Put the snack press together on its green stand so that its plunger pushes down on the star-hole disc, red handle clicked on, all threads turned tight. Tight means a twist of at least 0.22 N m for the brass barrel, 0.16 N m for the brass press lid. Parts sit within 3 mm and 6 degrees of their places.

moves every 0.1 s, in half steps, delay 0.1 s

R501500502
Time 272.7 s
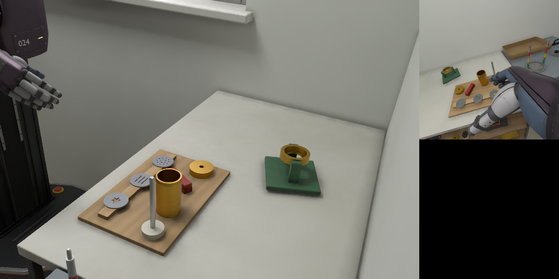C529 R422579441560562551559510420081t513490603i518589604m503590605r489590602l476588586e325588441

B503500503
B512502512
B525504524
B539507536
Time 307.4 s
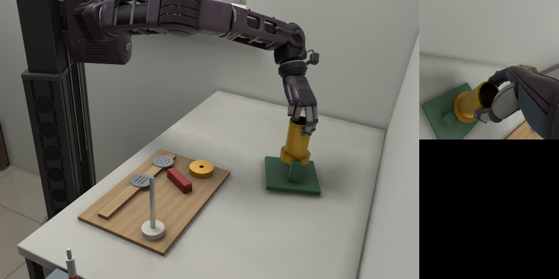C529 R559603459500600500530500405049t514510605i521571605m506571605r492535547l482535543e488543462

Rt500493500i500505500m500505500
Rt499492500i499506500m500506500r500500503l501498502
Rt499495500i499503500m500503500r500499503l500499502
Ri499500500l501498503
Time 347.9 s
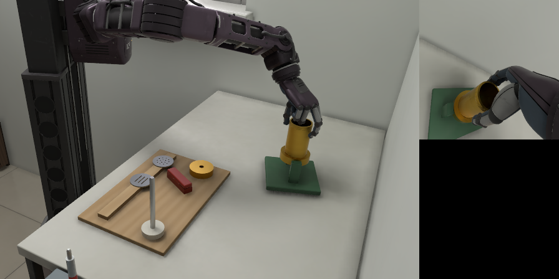C529 R559604459499600500576500435062t512502605i520577605m506576606r492534551l482532546e478546452

R501498502502396499500t500501500r500500502l500500501
R501498502502400499500l500500501
R500498500502400499500r500500502l500500501
R500498500499400498500l501500501
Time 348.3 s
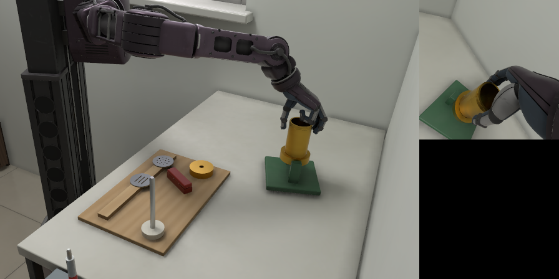C529 R559604459499600500600501501062t512502605i520577605m506577605r492534553l482532548e471551445

R501498502499396498500r500500502l500500501
R500498504499394498500l500500501
R498498507502420499500
R498500507502458499500
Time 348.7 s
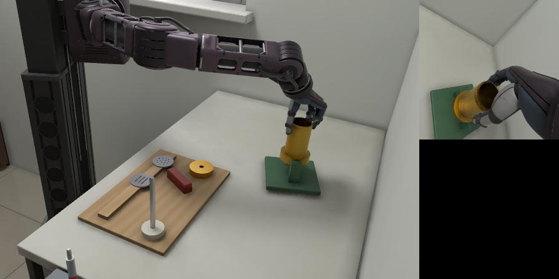C529 R560604458499600499577501564062t512502605i520577605m506577605r492534555l482532549e478558449

hold
hold
hold
R498498501
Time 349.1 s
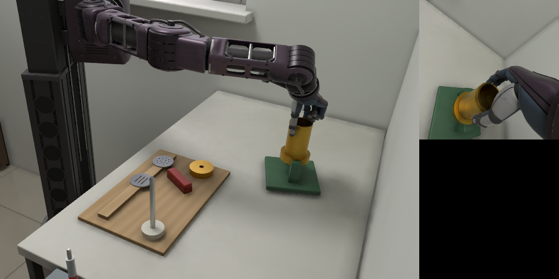C529 R560604459500600501564500577062t512502605i520577605m505577605r492534556l482532550e483559453

hold
R498498501
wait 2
R499500503499502498500t500503500i499496500m500497500
Rt500505500i499495500m500495500
R496498501500504500500i500495500
R496498501500504500500t500505500i500495500m500495500
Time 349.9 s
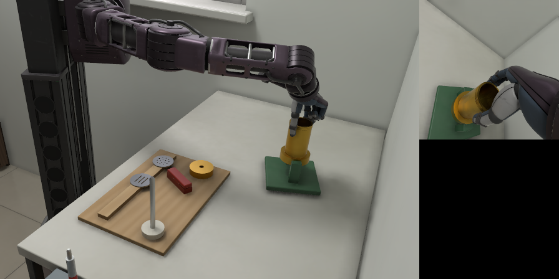C529 R560604459500600500565500576057t513505605i520574605m505574606r492534556l482532550e482559453

R496498501500506500500t500504500i500495500m500495500
R498498501498514501500t500501500i500495500m500495500
R498498501498546501500i500499500m500499500
R498498501498580501500t501507500i500497500m500497499r500500499e441474461
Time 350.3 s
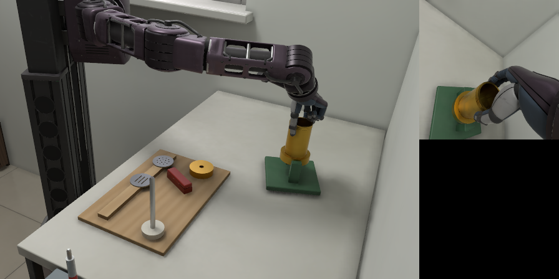C529 R560604459500600500568500573050t512507604i520570605m506570606r492534556l482532550e481559452

R494498500499600498500t501514499i499495500m500495499r500500497l501500498
R494498502501602497500t502516498i499493499m499493498
R497498503501602497500i499491499m499491498
R498498505499602498500i499490499m500490498r500500498l501500498e503488503
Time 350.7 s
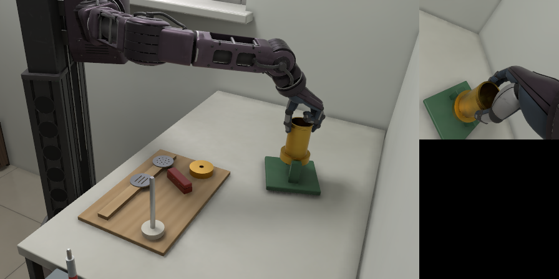C529 R559604458499600499597501523048t512510604i520570605m505570605r492534553l482532548e472554445

R499496503500608500500r499500498
R499496503499616498500r499500498l500500498
R499496503499620498500r500500498l500500498
R498498505498624501500e571470566
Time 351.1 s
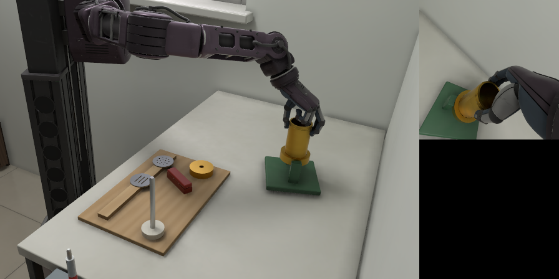C529 R559604458499600501588501453048t513510604i520570605m506570605r492534551l483533546e475551448

R498498505498620501500t501515498r500500498l500501498e579456585
R497496503498584501500
R497496503497540499500e527482535
Rr500501498l500501499
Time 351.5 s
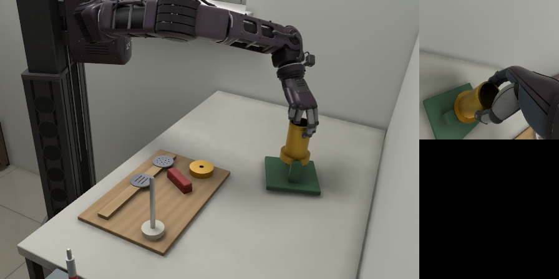C529 R560605459500600500534500406047t512510604i520569605m506570605r492534549l482533544e487545460

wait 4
R497496503r500501500l500501500
R497496503500500500500
hold
hold
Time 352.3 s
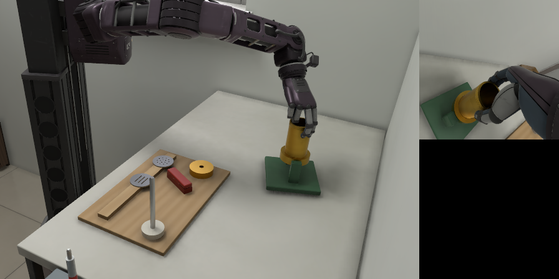C529 R559605459500600500530500405048t512509604i520569605m506569605r492535547l482535543e488544462

R497496503500498500500t501508500i499495500m500495500
R497496503500494500500t500501500i500499500m500499500
R497496503500490500500t500498500i500502500m500502500
R497496503500480500500t500496500i500504500m500504500
R499496503500444500500t499493500i500506500m500507500r500500501l500500501
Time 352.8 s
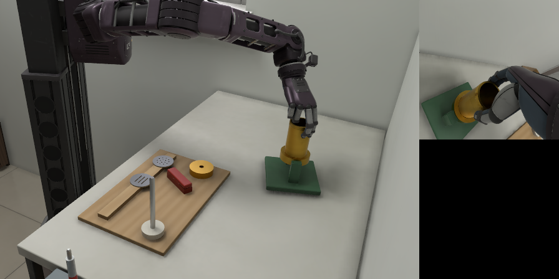C529 R559604459500600500533500406050t513508604i520571605m506571606r492535548l482535543e488544461

R499498503500406500500t500494500i500506500l500498502
R497498499500384500500i500503500m500503500r500499505l501498505
R497498499500380500500t500499500r500500504l500499503
R498498501499386498500i499499500m500499500r500499503l500500502
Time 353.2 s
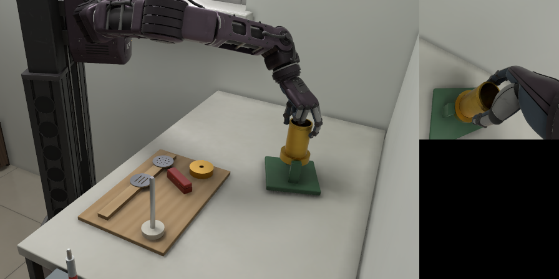C529 R559604459499600500576501435063t513502604i520577605m506577606r492535549l482533545e479546452

R499500503501392497500r500500502l500500501
R498500501502400499500
R500498500500402500500r500500502l500500501
R500498500500402500500l500500501
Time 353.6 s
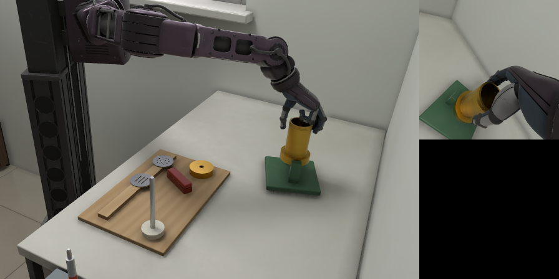C529 R559604459499600500600501502062t512502604i520577605m506577606r492535553l482533548e471551445

R501498502500396500500l500500501
R501498502500394500500r500499501l501499502
R500498504501420497500
R498500505501458497500
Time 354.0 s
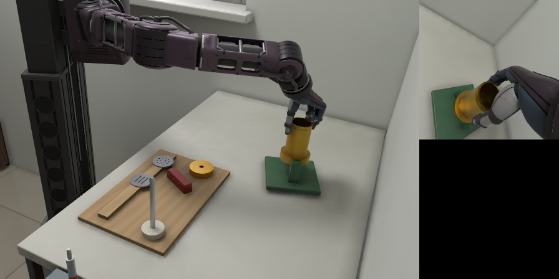C529 R559604458499600499577501564062t512502604i520577605m506576606r492534555l482533549e478557449

R497498503
hold
hold
R498498501500502500500t500506500i500496500m500495500
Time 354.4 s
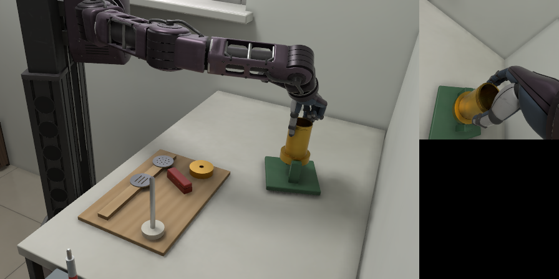C529 R559604459500600500564500577062t512502604i520577605m506576606r492534555l482532550e482559453

hold
R498498501500504500500i500496500m500495500
R498498501500506500500t500505500i500496500m500495500
R498498501500506500500t500505500i500495500m500495500
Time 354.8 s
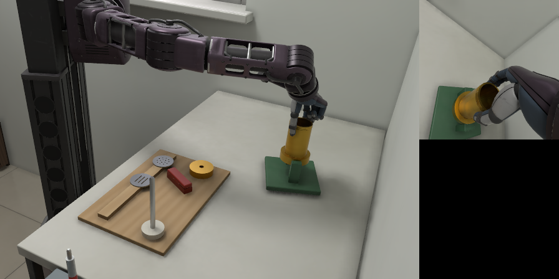C529 R560604459500600500565500576053t512507604i519573605m506572606r492534555l482532550e482559452

R498498501500512500500t500499500m500498500
R498498501498546501500t500501500i501500500
R496500500498582501500t501508500i500498500m499496499l500501499e443476458
R494498502499600498500t502515499i499495500m499493498r500500498l500500498
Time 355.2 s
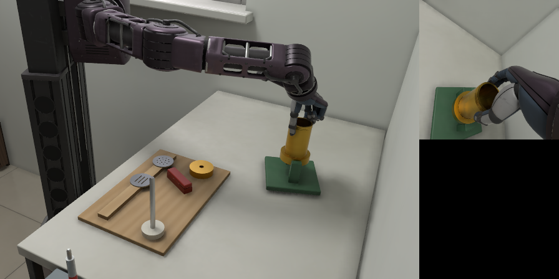C529 R560604458499600500574501567051t512507604i520570605m506570606r492534555l482532550e479558450

R495498504499600498500t502516499i499492500m500491498
R495498504499600498500i499491499m500490498r500500497l501500498
R495498504499602498500i499490499m500489498l501500498e498486501
R497498503499604498500t502514498r500500498
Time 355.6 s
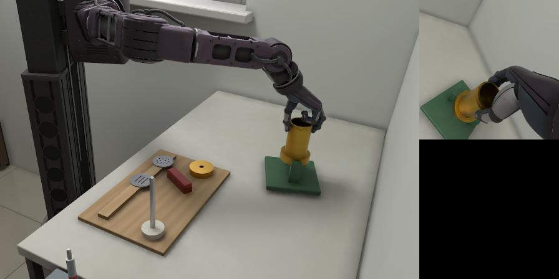C529 R559604458499600500600501507047t512511605i520571606m505570606r492533553l482532548e471552445

R497498503499612498500r500500498l500500498
R497498503500620500500
R498500505500624500500r500500498l500500498e573468566
R498498505498622501500e581456584
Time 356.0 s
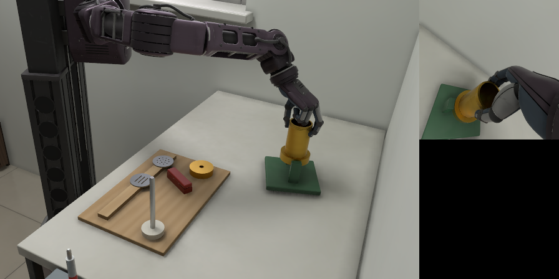C529 R559604459500600501579501439047t513511605i520570605m505570606r492533551l483533546e477550449

R497496503496590501500r499500498l500501498
R497496503496544501500e530486538
hold
Rm501490498r500501499l500501499
